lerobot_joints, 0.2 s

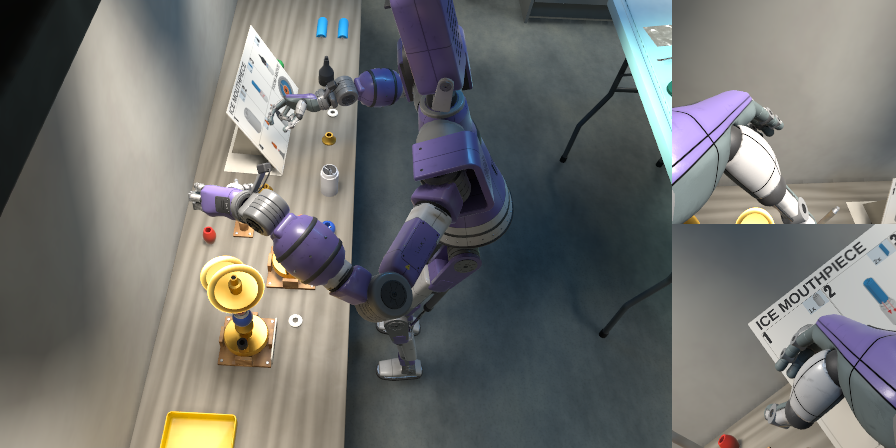R joints -5 43 3 122 36 -23 84, 453 -233 219, 53 77 -35, 82 -57 0, 39, tips 15 20 124, 24 74 125, 6 74 125, -10 40 66. L joints 79 66 -37 101 97 -63 51, 517 231 475, 7 -76 -64, -100 -9 0, 96, tips 15 12 123, 21 -106 124, 4 -106 125, -13 -107 122. Torso joints 511. Base. Camera 256 1085 1522, 1 -59 -81, -100 -4 2
{"right_j1.pos": -4.9, "right_j2.pos": 42.9, "right_j3.pos": 3.1, "right_j4.pos": 122.1, "right_j5.pos": 35.7, "right_j6.pos": -23.4, "right_j7.pos": 83.9, "right_grip.pos": 41, "right_thumb_x.pos": 14.7, "right_thumb_y.pos": 19.8, "right_thumb_z.pos": 124.4, "right_index_x.pos": 23.9, "right_index_y.pos": 74.2, "right_index_z.pos": 125.4, "right_middle_x.pos": 6.3, "right_middle_y.pos": 74.4, "right_middle_z.pos": 125.0, "right_ring_x.pos": -10.4, "right_ring_y.pos": 39.9, "right_ring_z.pos": 66.1, "left_j1.pos": 79.0, "left_j2.pos": 66.5, "left_j3.pos": -37.4, "left_j4.pos": 100.6, "left_j5.pos": 96.7, "left_j6.pos": -62.6, "left_j7.pos": 51.4, "left_grip.pos": 100, "left_thumb_x.pos": 15.1, "left_thumb_y.pos": 12.0, "left_thumb_z.pos": 123.1, "left_index_x.pos": 21.1, "left_index_y.pos": -105.7, "left_index_z.pos": 124.2, "left_middle_x.pos": 4.0, "left_middle_y.pos": -106.2, "left_middle_z.pos": 125.3, "left_ring_x.pos": -12.5, "left_ring_y.pos": -106.9, "left_ring_z.pos": 121.5, "t1.pos": 510.7, "forward.pos": 0.0, "left.pos": 0.0, "turn_left.pos": 0.0}

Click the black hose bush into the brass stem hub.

{"right_j1.pos": -5.1, "right_j2.pos": 42.3, "right_j3.pos": 3.5, "right_j4.pos": 122.1, "right_j5.pos": 35.2, "right_j6.pos": -23.6, "right_j7.pos": 83.9, "right_grip.pos": 42, "right_thumb_x.pos": 14.7, "right_thumb_y.pos": 18.8, "right_thumb_z.pos": 124.4, "right_index_x.pos": 23.5, "right_index_y.pos": 74.8, "right_index_z.pos": 125.1, "right_middle_x.pos": 6.3, "right_middle_y.pos": 74.9, "right_middle_z.pos": 124.9, "right_ring_x.pos": -10.4, "right_ring_y.pos": 40.2, "right_ring_z.pos": 65.8, "left_j1.pos": 79.0, "left_j2.pos": 66.5, "left_j3.pos": -37.3, "left_j4.pos": 100.6, "left_j5.pos": 96.7, "left_j6.pos": -62.5, "left_j7.pos": 51.3, "left_grip.pos": 100, "left_thumb_x.pos": 15.0, "left_thumb_y.pos": 12.0, "left_thumb_z.pos": 123.1, "left_index_x.pos": 21.1, "left_index_y.pos": -105.7, "left_index_z.pos": 124.2, "left_middle_x.pos": 4.0, "left_middle_y.pos": -106.2, "left_middle_z.pos": 125.3, "left_ring_x.pos": -12.5, "left_ring_y.pos": -106.9, "left_ring_z.pos": 121.5, "t1.pos": 510.7, "forward.pos": 0.0, "left.pos": 0.1, "turn_left.pos": 0.0}
